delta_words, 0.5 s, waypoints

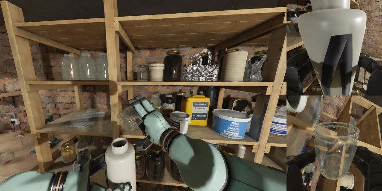R -29 149 390, -55 -9 83, -19 -95 -23, 78, tips 0 -50 176, 15 49 178, -15 52 177. L -87 363 317, 88 24 42, 43 0 -90, 100, tips 0 63 177, 15 -60 178, -15 -59 178. Camera 392, 0 18 98, 100 0 0

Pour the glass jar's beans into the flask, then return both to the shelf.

R right 25 down 9 away 31 tipnear 16 tipleft 13 close 15t500524496i500483498m500481498 L up 2 tipaway 0 close 15t500476499i500519499m500520499
